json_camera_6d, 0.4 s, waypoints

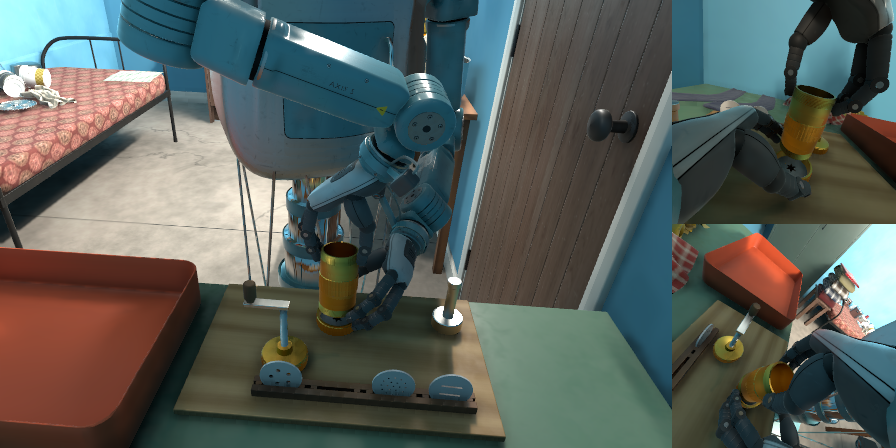R 5 40 629, 6 88 48, -94 -11 33, 46, tips 16 16 124, 21 78 126, 4 77 125. L 17 116 684, -81 59 -1, -27 -36 90, 74, tips 15 -2 125, 21 -91 125, 4 -92 125. Base. Camera 490, 3 -86 -51
{"right": {"position": [0.005, 0.040, 0.629], "rotation": [-0.343, 0.466, -0.816, -0.937, -0.112, 0.330], "gripper": 0.046, "thumb": [0.016, 0.016, 0.124], "index": [0.021, 0.078, 0.126], "middle": [0.004, 0.077, 0.125]}, "left": {"position": [0.017, 0.116, 0.684], "rotation": [-0.526, -0.725, -0.445, -0.267, -0.356, 0.896], "gripper": 0.074, "thumb": [0.015, -0.002, 0.125], "index": [0.021, -0.091, 0.125], "middle": [0.004, -0.092, 0.125]}, "base": [0.000, 0.000, 0.000]}

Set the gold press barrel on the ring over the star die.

{"right": {"position": [0.005, 0.039, 0.629], "rotation": [-0.344, 0.465, -0.816, -0.937, -0.113, 0.331], "gripper": 0.032, "thumb": [0.017, 0.043, 0.118], "index": [0.020, 0.060, 0.122], "middle": [0.005, 0.068, 0.123]}, "left": {"position": [0.005, 0.130, 0.688], "rotation": [-0.528, -0.724, -0.444, -0.267, -0.356, 0.896], "gripper": 0.075, "thumb": [0.015, -0.002, 0.125], "index": [0.022, -0.091, 0.125], "middle": [0.004, -0.092, 0.125]}, "base": [0.000, 0.000, 0.000]}
